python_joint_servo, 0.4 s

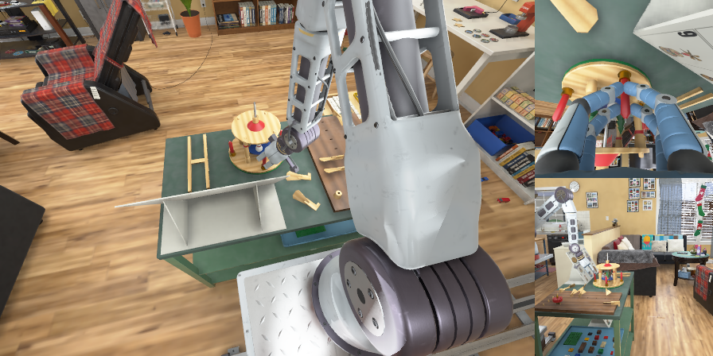R joints 0 47 132 149 30 90, 723 60 93, 44 25 -86, -50 87 0, 0, tips 18 -7 146, 18 7 146, -18 15 146, -18 -11 146. Torso joints 504. Base. Camera 230 174 703, 55 -13 -82, -22 -98 0
arm.servo_j([0.008, 0.817, 2.310, 2.604, 0.522, 1.579])
arm.gripper.move(0.000)
arm.move_thumb(0.018, -0.007, 0.146)
arm.move_index(0.018, 0.007, 0.146)
arm.move_middle(-0.018, 0.015, 0.146)
arm.move_ring(-0.018, -0.011, 0.146)
torso.move(0.504)
base.move(0.000, 0.000, 0.000)

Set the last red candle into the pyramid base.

arm.servo_j([0.007, 0.819, 2.309, 2.604, 0.521, 1.579])
arm.gripper.move(0.021)
arm.move_thumb(0.018, -0.019, 0.147)
arm.move_index(0.018, 0.018, 0.147)
arm.move_middle(-0.018, 0.019, 0.146)
arm.move_ring(-0.018, -0.020, 0.147)
